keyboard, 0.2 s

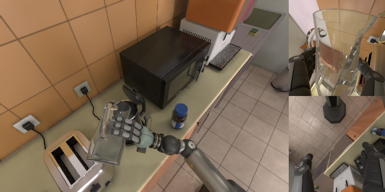R 612 256 376, 0 100 0, -100 0 1, 126, tips 0 -75 145, 23 74 147, 0 74 147, -23 74 147. L -120 476 232, -89 -44 8, -42 89 20, 99, tips 0 59 145, 23 -56 148, 0 -58 148, -23 -60 148. Camera 1675, -2 78 63, 100 2 0

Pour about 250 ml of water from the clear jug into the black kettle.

L> w1 k1 x15
